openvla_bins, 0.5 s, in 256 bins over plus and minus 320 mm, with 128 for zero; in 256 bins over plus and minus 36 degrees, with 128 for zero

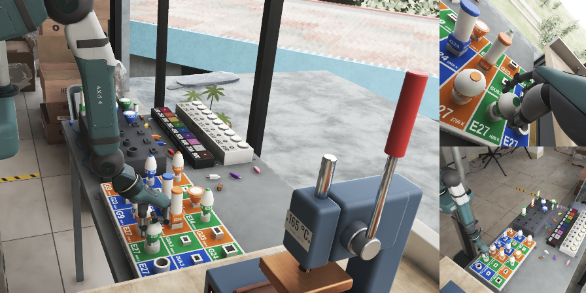R -171 209 1141, -10 90 42, 96 -4 29, 20, tips -6 22 124, 34 68 125, 6 44 69. Base. Camera 787, 10 -90 -42

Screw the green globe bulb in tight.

128 128 128 128 128 128 15 133 131 128 124 125 127 128 128 128 128 128 128
